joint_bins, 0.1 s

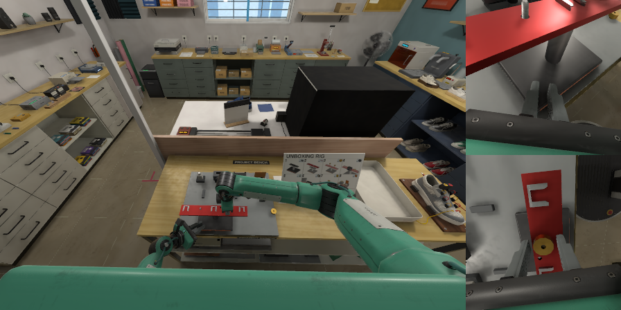R joints 50 14 -85 97 -128 89 166, 447 33 142, -1 0 -100, -100 -9 1, 40. L joints -25 15 -8 104 -120 37 -64, 397 165 42, 59 -58 -56, -70 -71 -1, 14. Torso joints 920. Base. Head 1 47. Camera 132 2 850, 68 1 -73, 2 -100 0

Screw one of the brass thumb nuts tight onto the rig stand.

129 128 126 128 128 127 122 93 128 128 128 128 128 128 128 32 128 128 128 128 128 128
